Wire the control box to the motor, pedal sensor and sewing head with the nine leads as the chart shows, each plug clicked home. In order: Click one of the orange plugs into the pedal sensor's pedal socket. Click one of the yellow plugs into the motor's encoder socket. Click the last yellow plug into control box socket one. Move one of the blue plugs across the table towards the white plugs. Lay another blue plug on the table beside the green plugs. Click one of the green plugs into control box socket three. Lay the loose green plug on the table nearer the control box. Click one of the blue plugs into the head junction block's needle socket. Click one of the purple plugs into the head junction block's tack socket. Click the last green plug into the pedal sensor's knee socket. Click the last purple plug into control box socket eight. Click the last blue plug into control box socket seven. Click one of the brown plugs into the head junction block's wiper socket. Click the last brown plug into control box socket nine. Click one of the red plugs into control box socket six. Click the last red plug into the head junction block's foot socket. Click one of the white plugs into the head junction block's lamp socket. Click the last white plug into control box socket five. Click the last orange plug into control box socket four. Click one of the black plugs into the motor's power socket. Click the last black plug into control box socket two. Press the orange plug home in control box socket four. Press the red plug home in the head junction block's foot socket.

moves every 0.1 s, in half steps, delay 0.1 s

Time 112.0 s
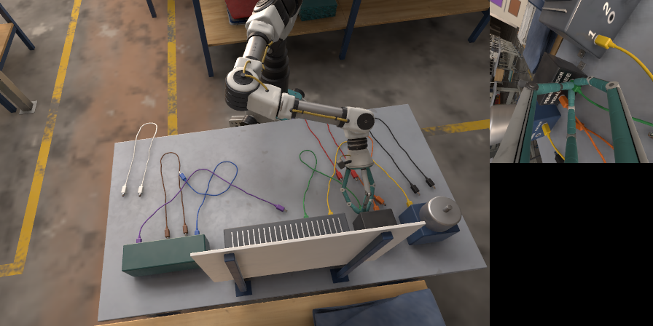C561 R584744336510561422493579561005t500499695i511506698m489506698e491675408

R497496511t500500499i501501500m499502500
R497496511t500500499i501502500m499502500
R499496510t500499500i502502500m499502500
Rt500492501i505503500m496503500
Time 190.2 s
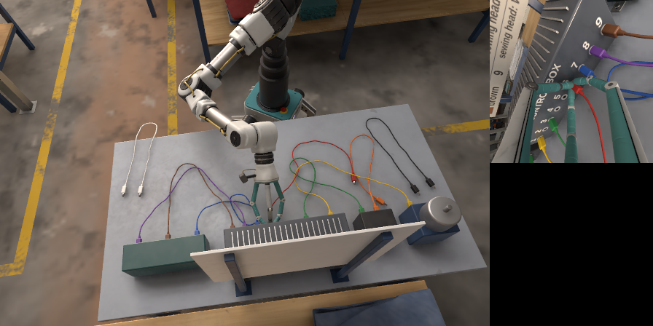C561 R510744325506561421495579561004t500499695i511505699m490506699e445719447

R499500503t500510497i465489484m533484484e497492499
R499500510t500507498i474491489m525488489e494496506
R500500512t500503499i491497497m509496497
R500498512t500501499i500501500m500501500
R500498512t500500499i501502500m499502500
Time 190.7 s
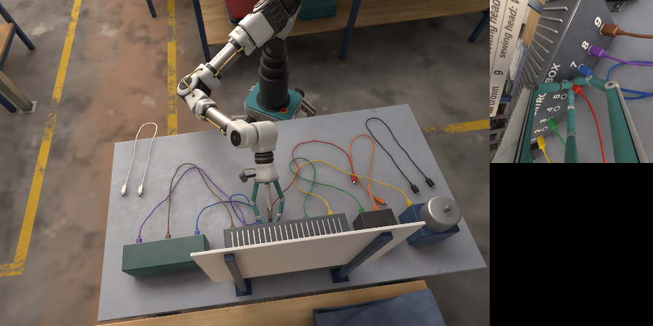C561 R510745326506561421495579561005t500497696i511504699m489505699e444718447

R500496512t500500499i501502500m499502500
R499496510t500499499i501502500m499502500
R500494507t500493500i504504500m496503500
R499490505t500487502i505505500m495503500
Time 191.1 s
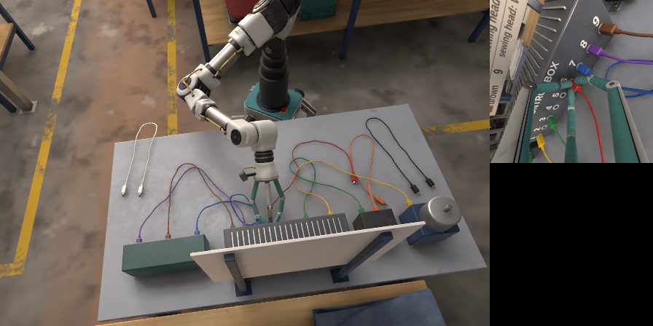C561 R510745327506561421495579561011t500495696i514506699m487507699e444719448

R500482507t500488503m496502500
R499468522t500492503i501501500
R503452537t500495502
R518436559502502499500
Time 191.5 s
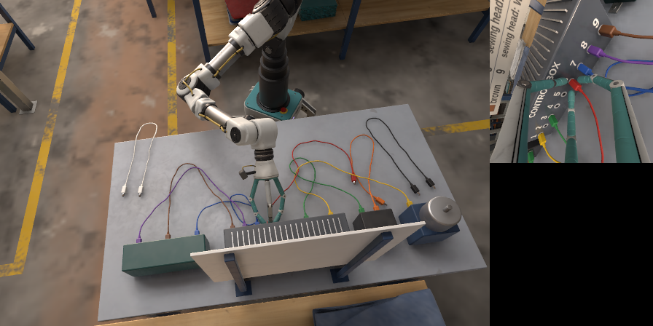C561 R510743328506561421495579561027t500482698i519511699m482510700e443719448

R540430576503502501500
R570440584504502500500e511476471
R594458584505502501500
R609478579505504501500
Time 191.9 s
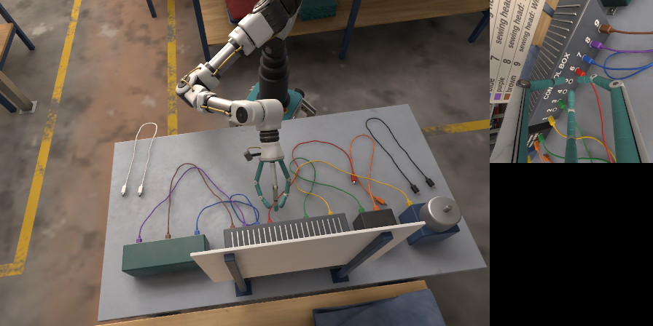C561 R515732340506562422495579562028t500480699i518510699m482510700e444717447

R615490574507504500500
R618494570507504500500
R619494569507504500500e562432412
R620494571e577416410
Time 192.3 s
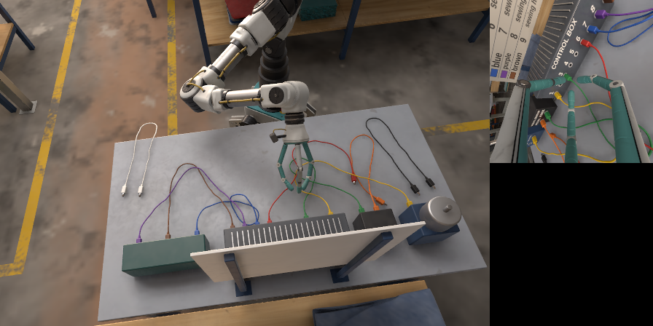C561 R535730353504564424497576564028t500480699i518510699m482510700e451710435

R620496571507502500500e585402413
R619496572507502500500
R620496571507504500500
R620498571506504499500
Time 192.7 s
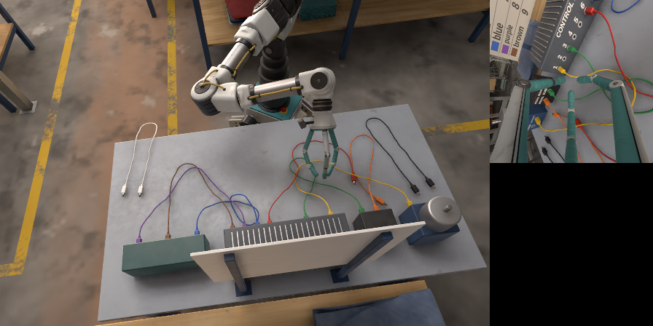C561 R556730364502567426497574567028t500480699i518510699m482510700e466693419

R618502567506504499500
R612522560506502499500
R601542545506502499500
R571560526
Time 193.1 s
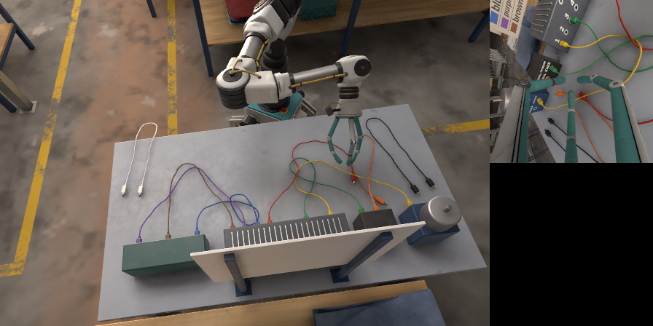C561 R576731376501569428499572569028t500480699i518510699m482510700e489672409

R538560505
R512540497
R501518497
hold
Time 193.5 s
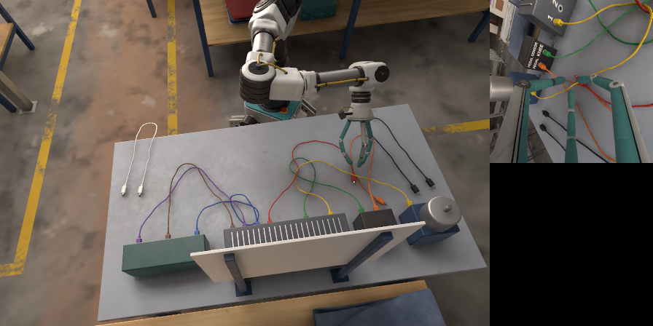C561 R586741378500570429500571570028t500480699i518510699m482510700e502667407

R499498503
hold
R500498500
R499500487
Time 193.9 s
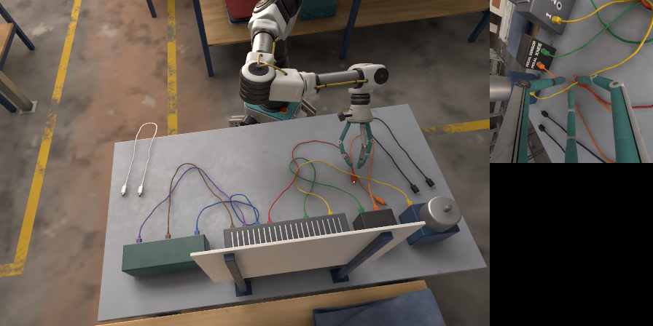C561 R586742378501571429500571571028t500480699i518510699m482510700e502667407

R498504469500502500500
R497506455500504500500
R496510449500504500500
R497516451500504500500
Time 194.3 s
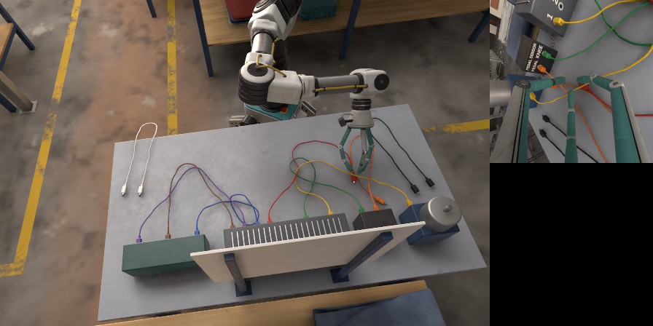C561 R586743372500571429501571571028t500480699i518510699m482510700e501668407

R495524456
R497536472500502500500
R497546488
R500546500
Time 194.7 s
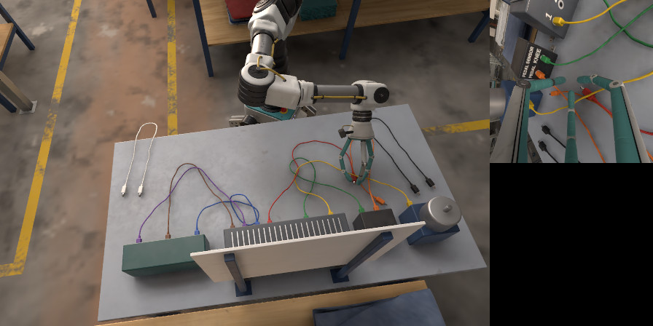C561 R585749365498571430502570571028t500480699i518510699m482510700e501669406

R500542504e521496497
R499526514e521486499
R501510525e517482502
R500502535
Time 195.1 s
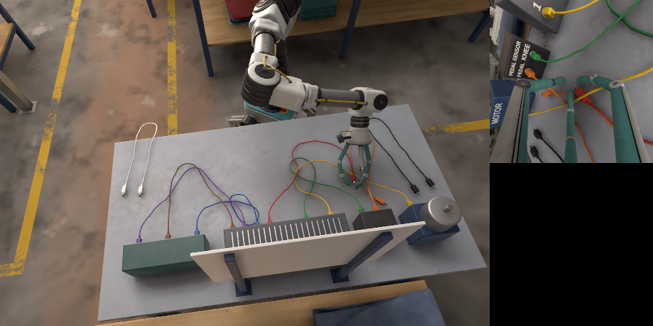C561 R585755365498571429502571571028t500480699i518510699m482508699e505668406

R501500537t500502500i498499500m503502500
R501500537t500505500i496498500m506501500
R501500534
R503502524t500505500i496499500m505501500
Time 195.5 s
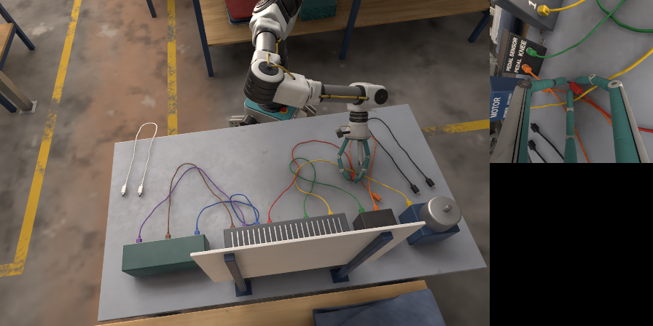C561 R585756371498571429502571571021t500483699i515508699m484505699e507666406

Rt500505500i496499500m505501500
hold
Rt500501500i499501500m502503500
R499498503t500508497i489495497m512498497
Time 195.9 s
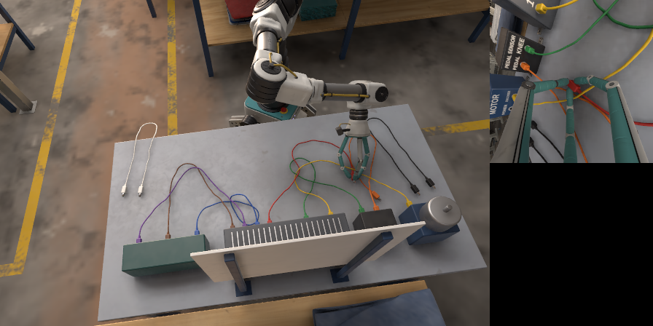C561 R586756373498571429502571571014t500487700i513506699m487503699e508665406

Rt500516494i480490492m520492492
Rt500520492i475487489m526489489
R499494503
R499480503t500516494
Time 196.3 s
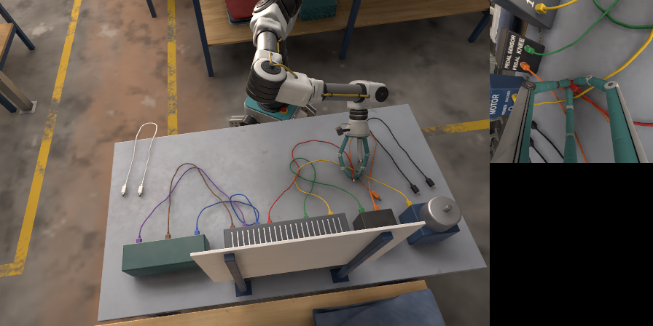C561 R586756373498571429502571571008t500492697i511504699m489502699e509665406

R499460503
R499442503
R499434503
R499428503
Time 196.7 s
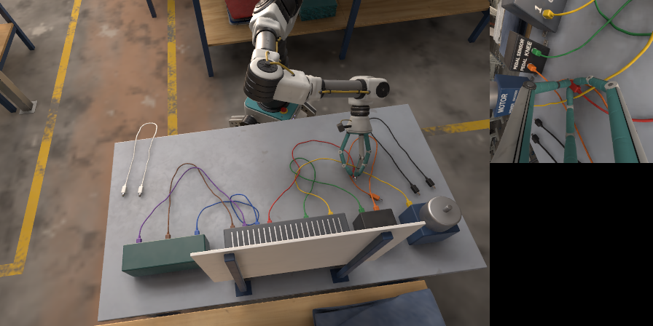C561 R586750373498571430502570571008t500492697i511505699m489502699e507664407

R498420501
R493402500
R480388498e456502508
R453392491
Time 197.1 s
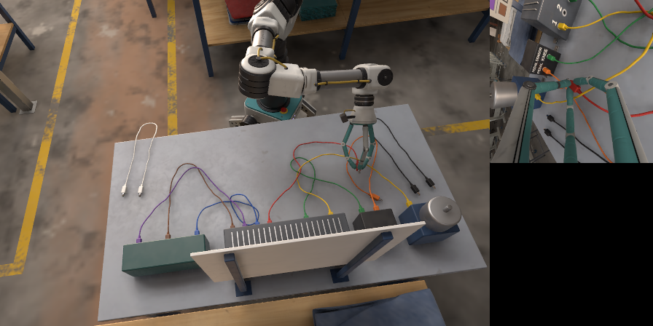C561 R585735373499571430502570571008t500492697i511505699m489502699e502662408

R422408486498500501500
R396434478497498502500
R382454477496498500500
R375468474496496500500
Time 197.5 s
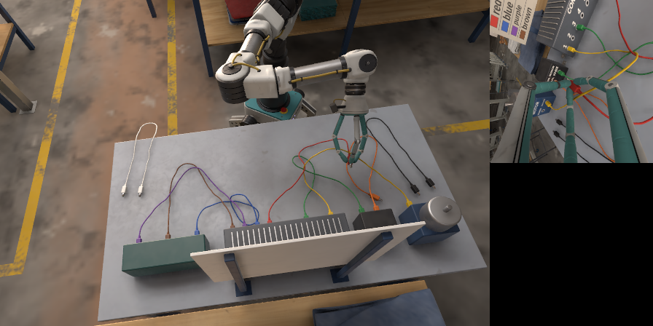C561 R572720370499571429501571571008t500493697i511505699m489502699e487669410

R374474475494496501500e399670553
R374478475494496501500e419662564
R371478474494498501500e429642572
R371476474494498501500e438624576
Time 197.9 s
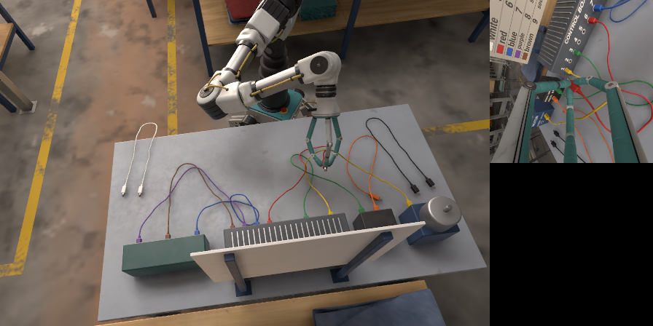C561 R550716364502569428499572569008t500493697i511505699m489502699e468697418

R371478474494498501500e431590580
R371478474494498501500e434572581
R371478474494498501500e443564580
R369478475494496501500e453562578
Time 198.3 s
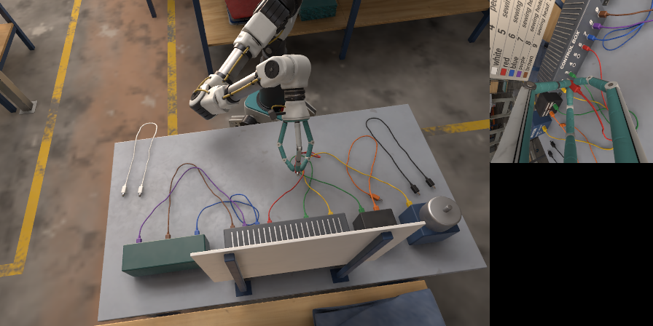C561 R528713359503567426498574567008t500493697i511505699m489502699e457715431

R368482478494496501500
R368484480494496501500
R368486485493498500500
R369488487493498500500
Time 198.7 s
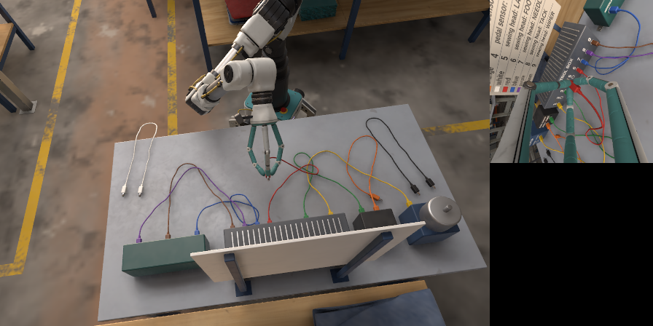C561 R505710355505565424496576565008t500493697i511505699m489502699e450725444

R368490489493496500500
R367490488
R367492490496496500500
R368492489496496500500
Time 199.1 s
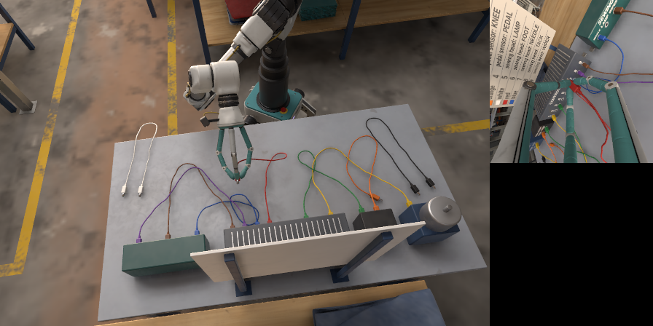C561 R483708352507562422495578562008t500493697i511505699m489502699e447732455

R367492490494496501500
R368492489494496501500
R368492489
R370492488496500500500
